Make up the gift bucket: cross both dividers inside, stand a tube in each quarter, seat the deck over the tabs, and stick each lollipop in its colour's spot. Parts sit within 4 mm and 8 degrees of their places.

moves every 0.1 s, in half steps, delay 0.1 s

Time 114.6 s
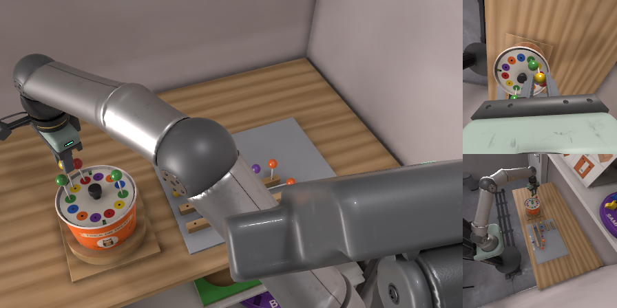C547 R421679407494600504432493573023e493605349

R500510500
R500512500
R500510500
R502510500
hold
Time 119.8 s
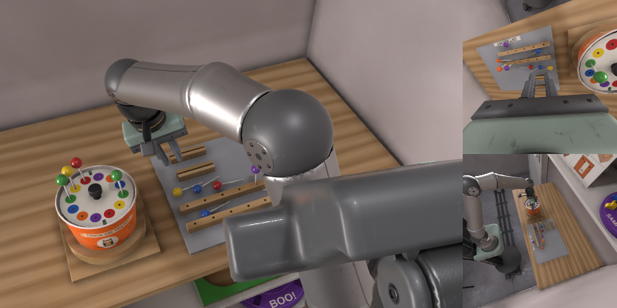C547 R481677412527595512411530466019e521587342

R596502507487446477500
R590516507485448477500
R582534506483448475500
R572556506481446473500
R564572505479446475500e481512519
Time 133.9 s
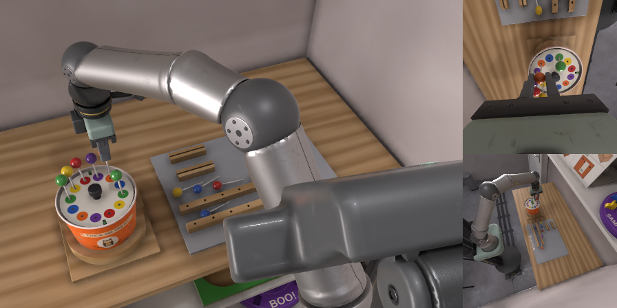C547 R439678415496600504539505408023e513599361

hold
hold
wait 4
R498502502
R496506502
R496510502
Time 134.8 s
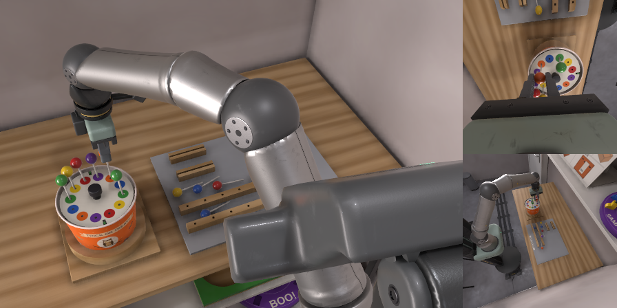C547 R439679415495600503539505408023e513599361

R498510500
R500510500
R500510500
hold
hold
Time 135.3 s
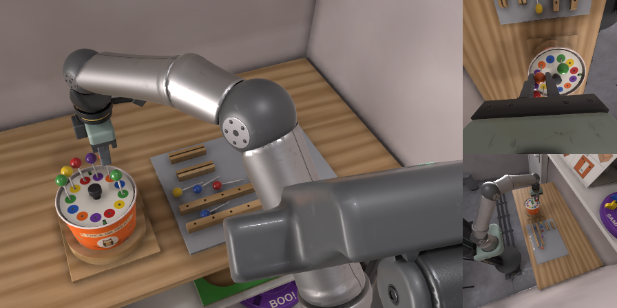C547 R439682415495600504539505408023e512600362

hold
R500506498502500500500
R500512498504500500500
R500516498504500500500
R500514498504500498510
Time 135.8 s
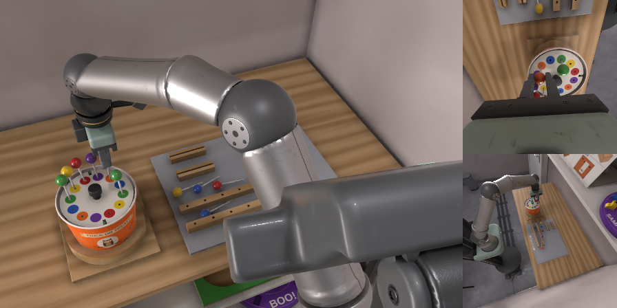C547 R439683415495600505539507408023e512600361

R500508498502500498509
hold
hold
R500498500
R502488500
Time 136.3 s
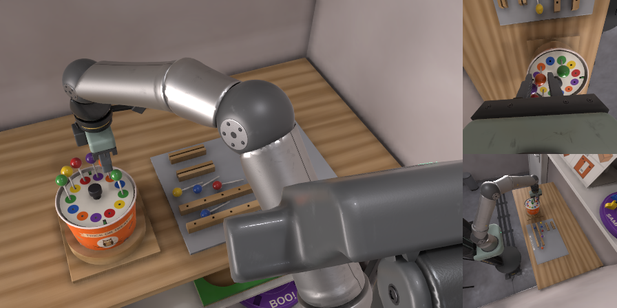C547 R439685415496600506539507408032e512600361

R508476502502498500500
R528466509504492498500
R553468517506484494500
R580484528507478488500
R594506535511474485500
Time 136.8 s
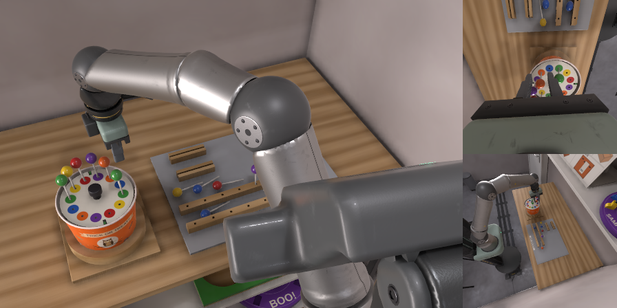C547 R447678418499600510547509412032e516596359

R584538532511470483500
R563568525511470481500
R543594520509470482500
R533608514509470480500
R529612513509472480500
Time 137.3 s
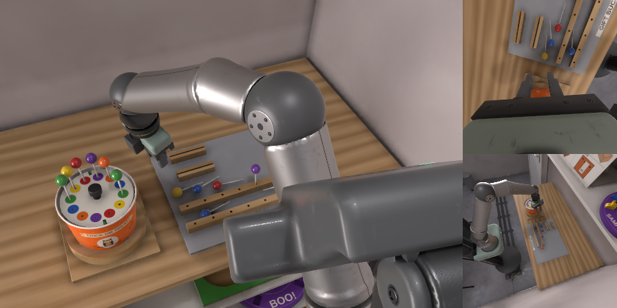C547 R467698425513597522574506432032e519596361

R527610511509474482500
R525598513507478486500
R519582515503484490500e463532522
R513556511502492496500
R506530508
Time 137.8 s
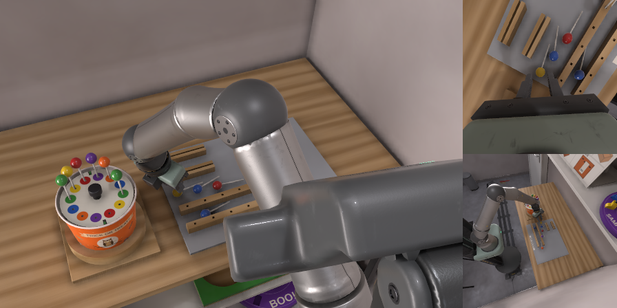C547 R473723429519594530585499447032e509605368

R502510504
R500502500500500500500
hold
hold
hold
R500504502
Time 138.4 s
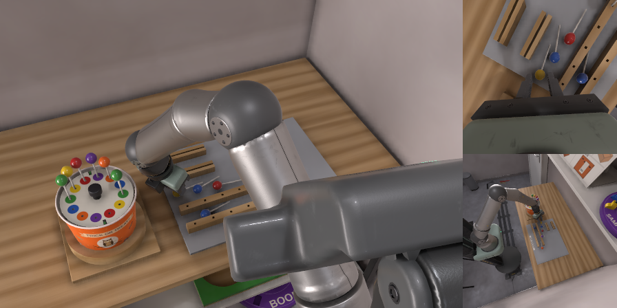C547 R473724429519593530585500447032e509606368

R502512504
R504520506
R504522508
R504518506
R504514504500500500469
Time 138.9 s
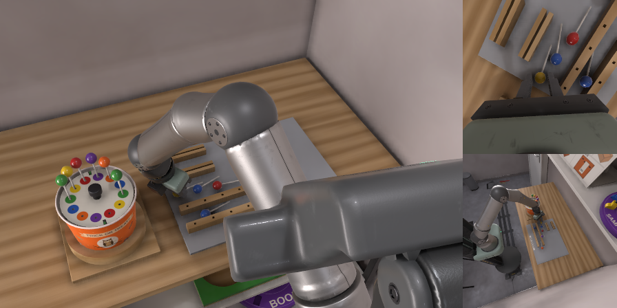C547 R474729431519594530585500447032e507608370

R502508502
hold
hold
R500500500
R500492500
R500480500
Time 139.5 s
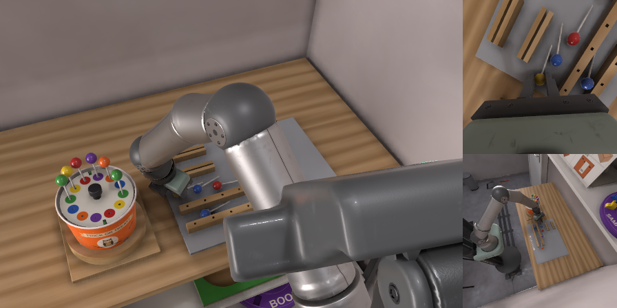C547 R474729431519594530585500447023e507608370

R498462500502502502500
R498448498506508504500
R496440494510520507500
R492438492517530513500
R490438491523538519500
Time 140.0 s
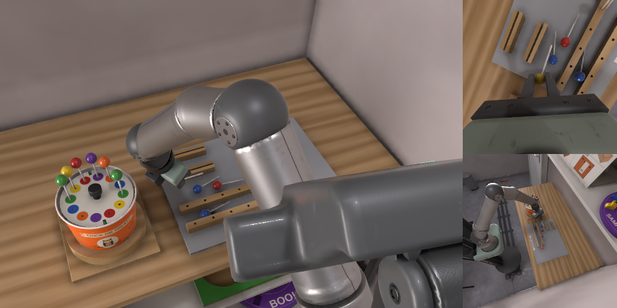C547 R473715430518592535576510436023e511601362

R490438491527542521500
R490438491527542523500
R487438489527542525500
R489438489525542527500
R489438489525542529500
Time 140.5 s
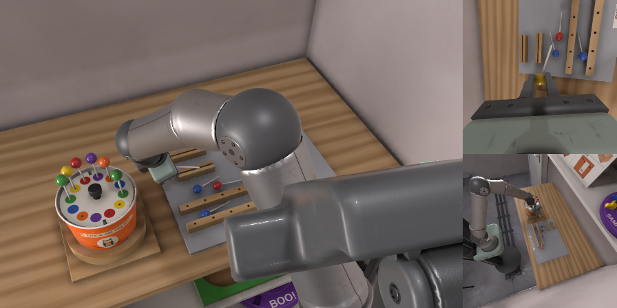C547 R470698427514585551540542419023e512592347

R489436489526542531500
R487436489526540531500
R487438489526540533500
R487440487526538535500
R483448483524536537500
